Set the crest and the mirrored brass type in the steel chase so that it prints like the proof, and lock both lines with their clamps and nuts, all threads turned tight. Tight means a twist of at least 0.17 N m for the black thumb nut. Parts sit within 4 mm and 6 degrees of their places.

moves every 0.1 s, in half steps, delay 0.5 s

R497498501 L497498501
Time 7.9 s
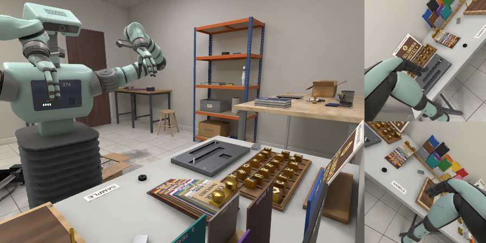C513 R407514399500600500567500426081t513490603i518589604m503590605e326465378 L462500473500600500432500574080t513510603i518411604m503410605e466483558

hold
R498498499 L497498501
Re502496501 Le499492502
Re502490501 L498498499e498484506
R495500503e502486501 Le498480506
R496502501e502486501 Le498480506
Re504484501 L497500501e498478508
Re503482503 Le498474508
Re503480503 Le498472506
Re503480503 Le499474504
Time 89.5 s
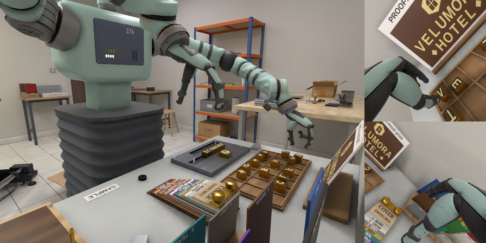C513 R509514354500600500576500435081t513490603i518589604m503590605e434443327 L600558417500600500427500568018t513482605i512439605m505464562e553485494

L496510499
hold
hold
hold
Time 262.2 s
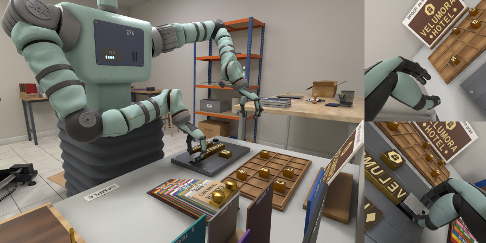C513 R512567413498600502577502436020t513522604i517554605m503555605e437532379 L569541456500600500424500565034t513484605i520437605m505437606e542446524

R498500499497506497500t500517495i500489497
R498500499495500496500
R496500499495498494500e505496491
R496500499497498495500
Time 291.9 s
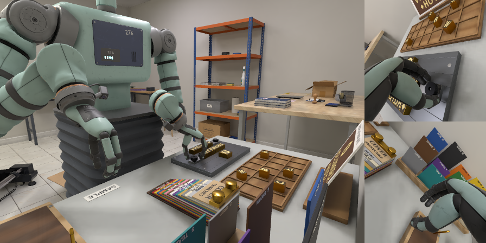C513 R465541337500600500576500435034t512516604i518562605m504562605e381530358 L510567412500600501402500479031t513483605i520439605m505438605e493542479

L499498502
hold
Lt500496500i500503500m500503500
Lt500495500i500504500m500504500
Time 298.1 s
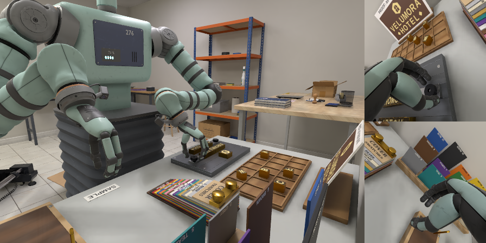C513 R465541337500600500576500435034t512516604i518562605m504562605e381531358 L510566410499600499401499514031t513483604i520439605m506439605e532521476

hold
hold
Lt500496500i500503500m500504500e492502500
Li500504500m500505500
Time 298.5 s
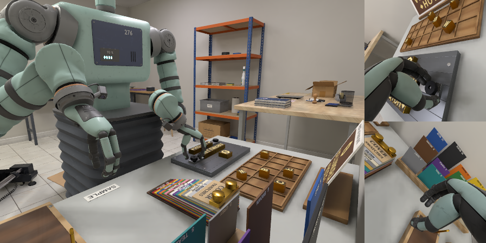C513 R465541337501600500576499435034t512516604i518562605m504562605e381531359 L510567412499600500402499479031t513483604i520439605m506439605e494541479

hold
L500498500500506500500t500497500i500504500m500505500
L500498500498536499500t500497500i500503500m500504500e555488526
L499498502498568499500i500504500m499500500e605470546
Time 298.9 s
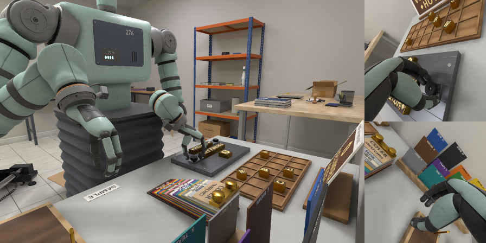C513 R465541337500600500576500435034t512516604i518562605m504562605e381531359 L510567412500600500402500479030t513482604i520440605m506440605e493542479

L499498502500586500500t500497501m500499500
L499496502500592500500t500498500i500501500m500503499
L501496504501594503500t500489497i499505498m500508497
L501498504501594503500t501480493i498509497m499512496
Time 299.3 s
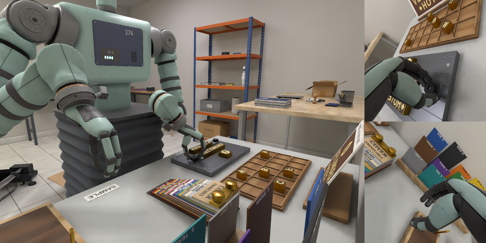C513 R465541337501600500576500435034t512516604i518562605m504562605e381531359 L510567412500600500400500491021t513478604i520445605m506444606e498541482

L499496502501594503500t501478491i498510496m499512495e598388514
L499496502501594503500t500478492i499510497m500512496
L499496502499594502500e562396503
L499496502499594502500t499479492i499510497
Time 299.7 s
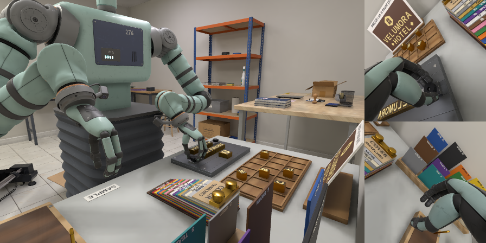C513 R465541337500600500576500435034t512516604i518562605m504562605e381530359 L510567412501600500417501556018t514477604i520446605m505445605e530523489

L499496502501594503500m499512495
L497496501501594503500e537392436
L496496501501594503500
L496496499499594502500
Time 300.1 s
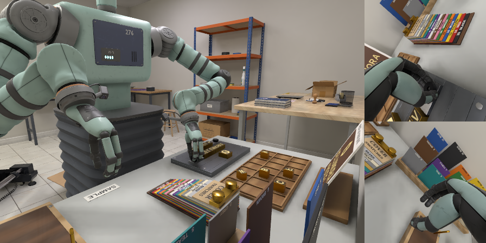C513 R465541337500600500576500435034t512516604i518562605m504562605e381530359 L510568412501600500475500597015t515475604i520447604m505446605e548501491

L499496497500592500500
L501496498503592499500e443400329
L501494498503594499500t499478492i499507498
L501494498503596499500e434470391
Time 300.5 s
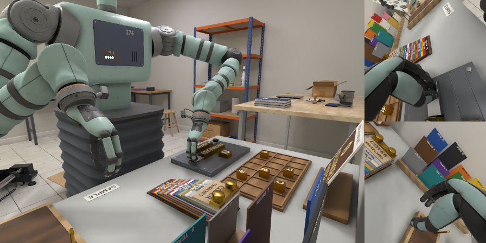C513 R465541337500600500576500435034t512516604i518562605m504562605e381531359 L510568412500600500546500589015t514475604i520448604m504446605e555478478

L499496497503594499500t498479493i499507498m501510496e449494428
L498496499501594498500t497481493e466514454
L496496499501594498500t497482493i498506498m500509496e475522467
L496496499501594498500t497484494i499505498m500509496e481528475
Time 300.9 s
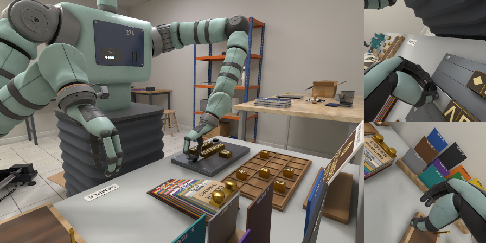C513 R465541337500600500576500435034t512516604i518562605m504562605e381531359 L510567412500600499589501546015t515475604i520449604m504447605e550460452

L496496499501590498500t497486495i499504498m500508496e480528477
L496496499501578498500i499504499m500508497e483522482
L496496499499546497500t498483494m499509496
Lt500480493i499506498m499511495
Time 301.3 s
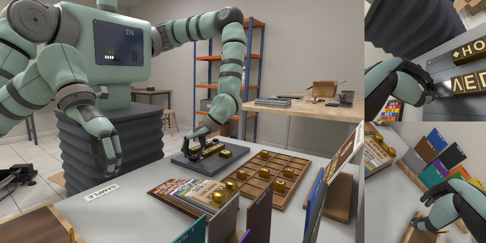C513 R465541337500600500576500435034t512516604i518562605m504562605e381531359 L510567413499600500594501467015t514475604i520449605m506446606e538459434

Lt500479492i499508497m499512495
Lt500477491i499509497m500514494
Lt500482494i499507498m500510496
L494494498500502500500t500494499i499502500m500503499
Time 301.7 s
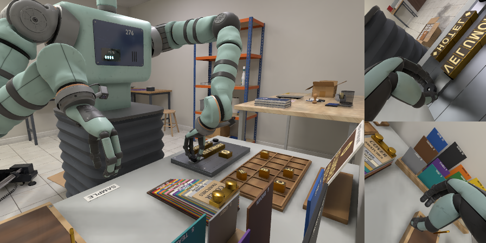C513 R465541337500600500576500435034t512516604i518562605m504562605e381531359 L511567412500600501565501424016t513476604i520448605m506446606e536463431

L496494499500494500500t500501500i499499500m499499500
L496494501498456499500t499501500i499498500m499499500
L496494501498416499500t499502500i500498500m500498500
L497496501497396501500t500502500i500498500m500498500
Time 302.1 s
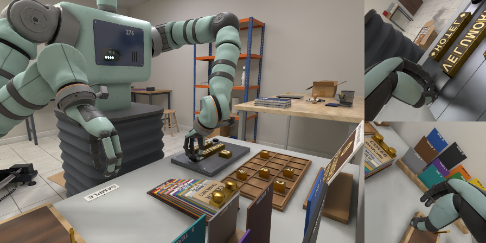C513 R465541337500600500576500435034t512516604i518562605m504562605e381531359 L511567412500600500563500423015t513475604i521449605m506446605e535463430

L499498502499390502500t500504500i500495500m500494500
L499498502499388502500t500505500i500494500
L499498502498386499500t500503500
L499498502498386499500t500501500
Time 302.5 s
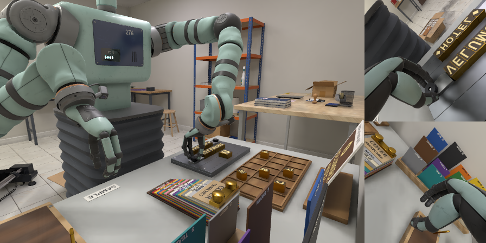C513 R465541337501600500576500435034t512516604i518562605m504562605e381531359 L510567412501600500585499447021t513479605i520445605m505444606e540464437

L497498501497386501500
L497498501497386501500
L499498502500386500500
L499498502500388500500m501500499e506552540
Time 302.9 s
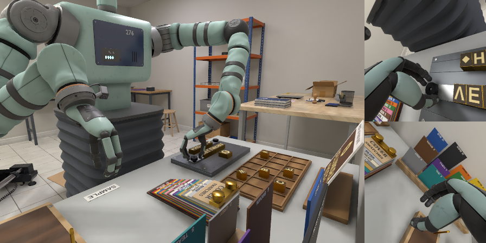C513 R465541337500600500576500435034t512516604i518562605m504562605e381531359 L510567412501600500596499529030t512483605i520440605m505439606e550463453

L499498502498388499500e500574534
L499498502498386499500e491590522
L497500503499386497500
L497498503499388497500e466610494
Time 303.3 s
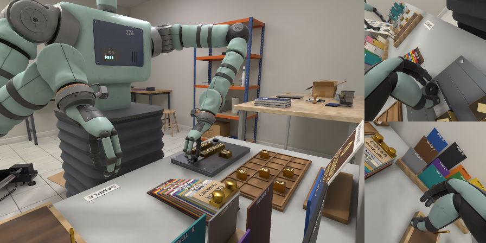C513 R465541337500600500576500435034t512516604i518562605m504562605e381531359 L510567412500600500549500587031t512483605i520440605m505439606e554465463

L496498501499388497500e451622497
L495498496499388497500e415668530
L492496498499390497500e353708561
L496498499498400499500e279710563
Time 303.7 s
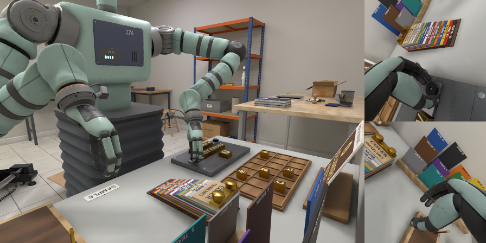C513 R465541337500600500576500435034t512516604i518562605m504562605e381531359 L510567412499600500464500593031t512483605i520439605m506439605e554479470

L499500502499410497500e230660533
L500506513501436496500e296580501
L498504512503472497500e418522495
Le484504497
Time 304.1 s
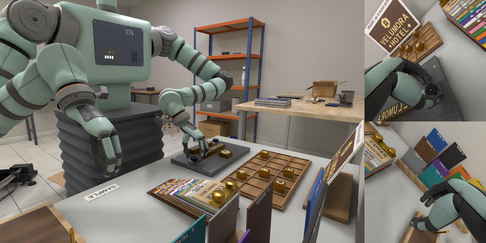C513 R465541337500600500576500435034t512516604i518562605m504562605e381531359 L510566411499600500403499525031t513483605i520439605m506439605e533520476

hold
hold
hold
Lt500496500i500504500m500503500
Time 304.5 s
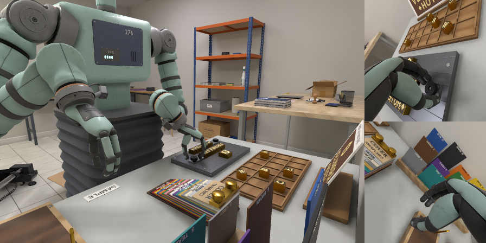C513 R464541337501600500576499435034t512516604i518562605m504562605e381531359 L510567412499600500402499479031t513483605i520439605m506439605e493541479

L497498501t500495500i500505500m500504500e496500501
Lt500495500i500505500m500504500e496500501
L499498502500506500500t500495500i500505500m500504500
L499498502500538500500t500496500i500502500m500504500e557490526
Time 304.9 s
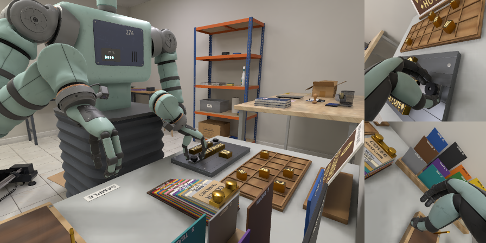C513 R465541337500600500576500435034t512516604i518562605m504562605e381531359 L510567412500600500402500478031t513483605i520439605m506439605e493541479

L499498502500570500500t500496500i499500500m500504500e610472545
L499498502500586500500t500496499i499503499m500502499
L499496502499592502500t501487496i499508498m499506498
L501496504501594503500t501479492i499512497m499510496
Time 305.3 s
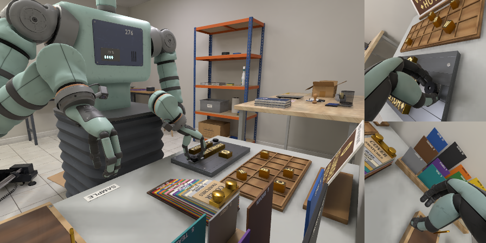C513 R465541337501600500576500435034t512516604i518562605m504562605e381531359 L510567412500600500402500480021t513477605i520444606m506443605e493541480

L501496503501594503500t501478491i499511496m499510495
L501496503499594502500t500477491i498512496m500511495e598386514
L501496503499594502500m500511496
L501496503501594503500
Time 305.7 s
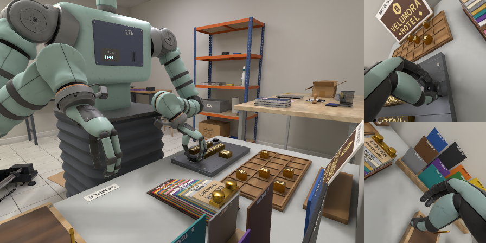C513 R465541337501600500576500435034t512516604i518562605m504562605e381531359 L510568412501600500405501532018t514476605i520445605m506444605e514535486

L501496503499594502500e552398489
Re498496493 L502496501499594502500
L500496500502594501500
L498496499500594500500t500479492i498510497
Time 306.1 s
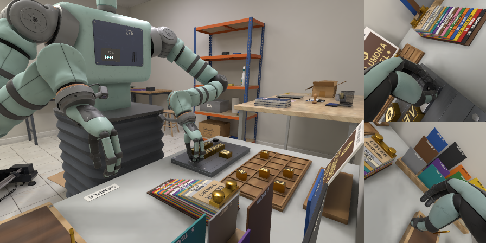C513 R465541337500600500576500435034t512516604i518562605m504562605e381531359 L510568412501600500458500591015t514474604i520448605m505445604e545506490

L499496497499594502500
L499496496499594502500t500480492i499509497m500510496
L501496496501592498500t500480493i499507498m500508497e444404331
L501496498503594497500t499481494m500507497
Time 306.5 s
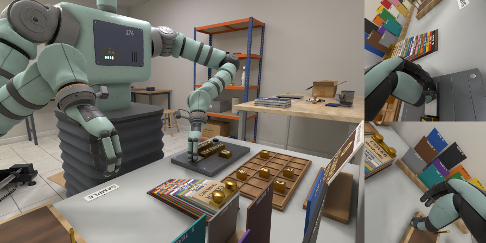C513 R465541337500600500576500435034t512516604i518562605m504562605e381530358 L510568412501600500528500596015t514474604i520448605m505445605e554484483

L499496497503596499500t498482494i499506498e438476397
L499496497503594499500t498483494m500506497e455500436
L498496499501594498500t498484495i499505498m500505498e466514454
L496496499501596498500t497485495e473522464
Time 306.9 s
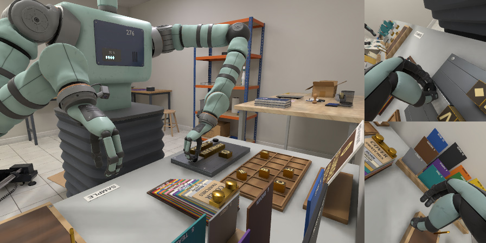C513 R465541337500600500576500435034t512516604i518562605m504562605e381530358 L510568412500600498584501554015t514475604i520448605m506446605e550460452

L494496498501594498500t499483494i498506498m499507497e477526472
L494496498501588498500t499481493i499507498m499508497e480528477
L494496498501578498500t500479492i499508497m499509496
L494496498500548500500t500478492i499509497m500510496
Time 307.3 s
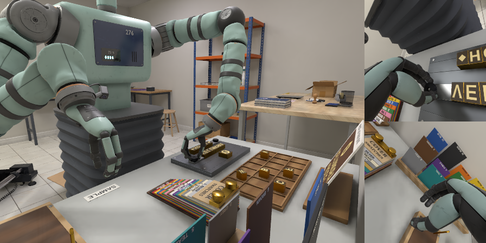C513 R465541337500600500576500435034t512516604i518562605m504562605e381530358 L510568413500600499599500485016t513475604i520448605m506445605e540458436

Li498509497
hold
hold
Lt500489497i499504499m499505498e503504503
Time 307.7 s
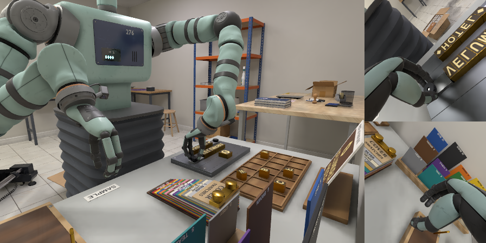C513 R465541337500600500576500435034t512516604i518562605m504562605e381530358 L511568412500600500573500432016t513475604i520448605m505445605e537462432

L494494500498494499500t501500500i501500500m499500500e516510516
L494494500498458499500t500501500i500499500m500499500e537512541
L494494500500416500500t500501500i500498500m501498500
L497496501500394500500t500501500i500498500m501498500
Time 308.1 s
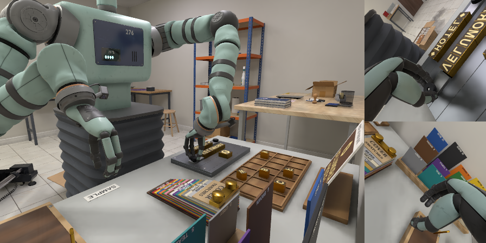C513 R465541337500600500576500435034t512516604i518562605m504562605e381530358 L511568412500600500563500423015t513475604i520448605m506446605e534463429

L499498502497390501500t500501500i500498500m500497500
L499498502497388501500t500505499i500494500m500495500
L497498501497386501500
L498498499498386499500t500503500
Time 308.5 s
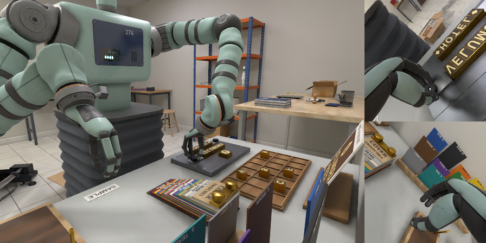C513 R465541337501600500576500435034t512516604i518562605m504562605e381530358 L510567412501600500579500439019t513478605i521447605m505444605e538464434

L498498499499386502500i499498500
L497498501497388501500m499500500
L497498501498386499500e513534546
L497498501500386500500
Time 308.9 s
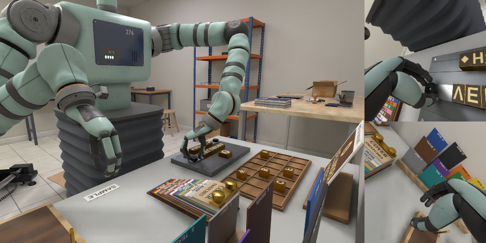C513 R465541337500600500576500435034t512516604i518562605m504562605e381530358 L510567412501600500598499519027t513481604i521442605m506440605e549464451

L499498502500388500500e501574536
L499498502499388497500e490588520
L497498501499386497500
L497498501499388497500e466610496
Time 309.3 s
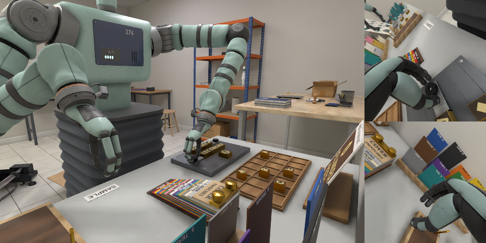C513 R465541337500600500576500435034t512516604i518562605m504562605e381530358 L510567412500600500539500592031t513483605i520439605m505439605e554467465

L496498501499388497500e448626498
L494498498499388497500e411670531
L494498498499390497500e347708559
L495498496496394499500e264712558
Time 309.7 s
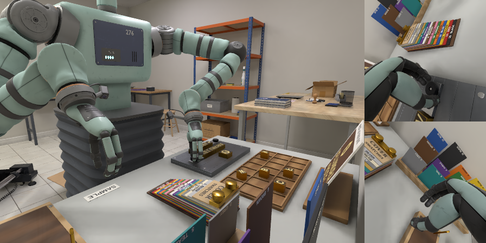C513 R465541337500600500576500435034t512516604i518562605m504562605e381530358 L510567412499600500465500593031t513483605i520439605m505439605e554479470

L499500502499404497500e220660525
L500504515503440497500
L496504511
hold
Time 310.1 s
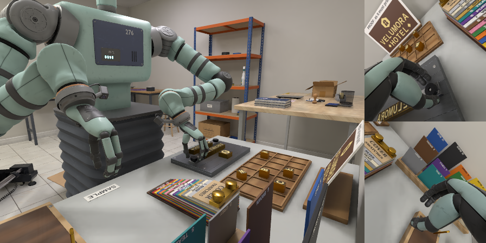C513 R465541337500600500576500435034t512516604i518562605m504562605e381530358 L510567411500600500406500534031t513483605i520439605m505439605e542509473

hold
L501498503500500500500
hold
Lt500494500i500505500m500505500e490502499
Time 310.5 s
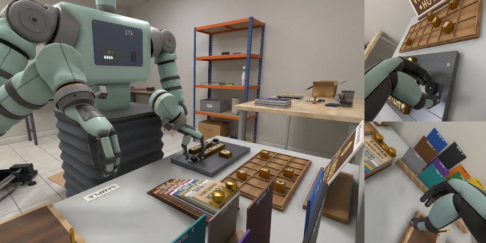C513 R464541337501600500576499435034t512516604i518562605m504562605e381530358 L509567412499600500402499479031t513483605i520439605m505439605e495541479

hold
Lt500494500i500505500m500505500
Lt500495500i500505500m500505500
L499498502500520500500t500498499i500502499m500501499e527494513
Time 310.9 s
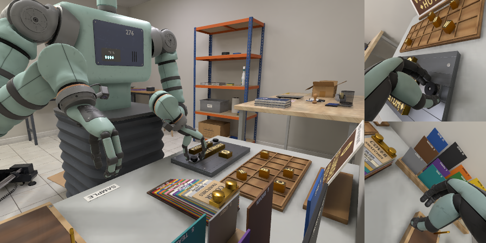C513 R465541337500600500576500435034t512516604i518562605m504562605e381530358 L510568412500600500402500479031t513483605i520439605m505439605e494541479

L499498502500554500500t501490497i499505498m500504498e581480536
L499498502500580500500t502481493i499509497m500508496e631456543
L499496502500590500500t502478492i499511497m500511496
L501496503499594502500t501479492
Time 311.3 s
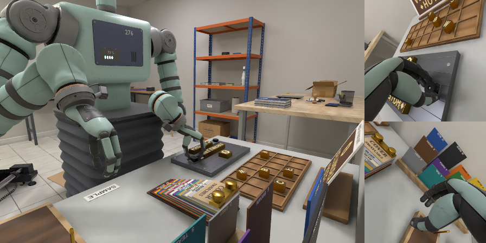C513 R465541337500600500576500435034t512516604i518562605m504562605e381530358 L510568412500600500402500479020t513477605i520444606m505444605e493542479

L501496503501594503500m500511496
L501496503501594503500t500479492e612384512
L501496503499594502500
L499496502499594502500
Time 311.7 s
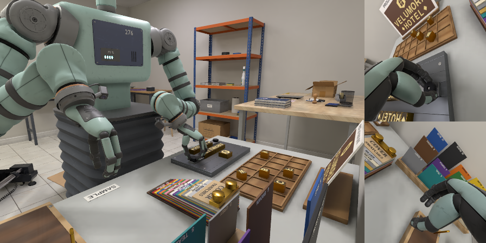C513 R465541337501600500576500435034t512516604i518562605m504562605e381530358 L510568412501600500405501532016t514474604i520446605m505445604e518532487

L500496500501594503500e556398495
L500496500501594503500
L500498500499594502500e538396451
L498498499499594502500
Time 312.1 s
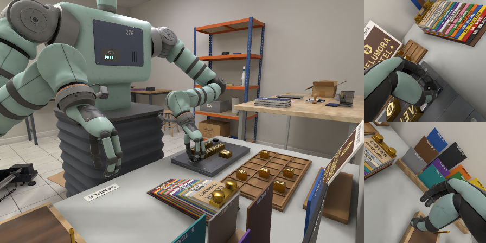C513 R465541337500600500576500435034t512516604i518562605m504562605e381530358 L510568412501600500442500582015t515474604i520447605m505446604e539514489

L496498499500594500500
L497498497500594500500
L499498497502594501500e457390329
L501496498502594501500t498478491m500509496
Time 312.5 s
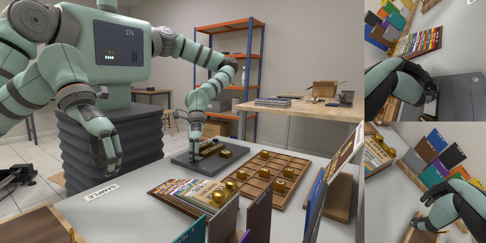C513 R465541337500600500576500435034t512516604i518562605m504562605e381530358 L510568412500600500511500599015t514474604i520447605m505445605e551493489

L501496498503594499500
L499496497501596498500e439486406
L496496499501596498500e458504441
L496496499503594499500e469518459
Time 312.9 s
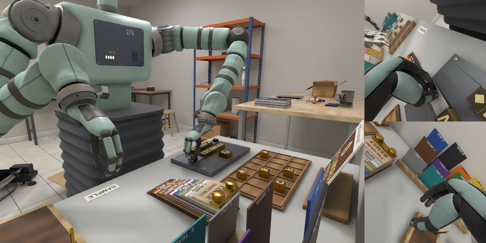C513 R465541337500600500576500435034t512516604i518562605m504562605e381530358 L510568412500600499579501561015t516475604i520448605m505447604e551462456

L496496499503594499500e476526469
L496496499501592498500e479528474
L494496498501586498500e478524476
L494496498500564500500
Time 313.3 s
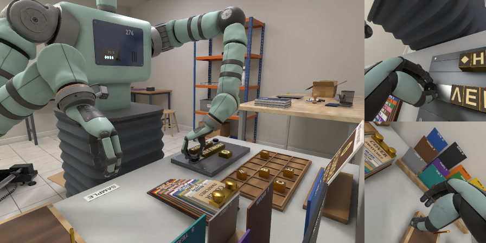C513 R465541337500600500576500435034t512516604i518562605m504562605e381530358 L510568412500600499600500493015t515475604i520448605m505446604e540458437

L494496500500530500500
L494496500
hold
Lt497478492i498507498
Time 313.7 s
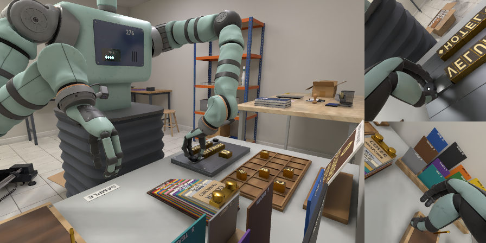C513 R465541337500600500576500435034t512516604i518562605m504562605e381530358 L511568412500600500573500431015t514474604i520448605m505446605e536463431

Lt498489497i499504499m500505498
L494494500t501500500i501500500m500501500
L494494500498478499500t500501500i500499500m500499500
L496494501498440499500t500501500i500498500m500498500
L497496501500414500500t499501500i500498500m500498500
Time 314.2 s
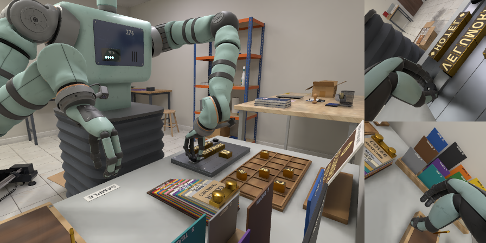C513 R465541337500600500576500435034t512516604i518562605m504562605e381530358 L511568412500600501563500422015t514474604i520448605m505446605e534463429

L499498502499402502500t500501500i500498500m500497500
L499498504497398501500t500505499i500494500m500496500
L499498504498396499500t500505499i499495500
L497498501500396500500
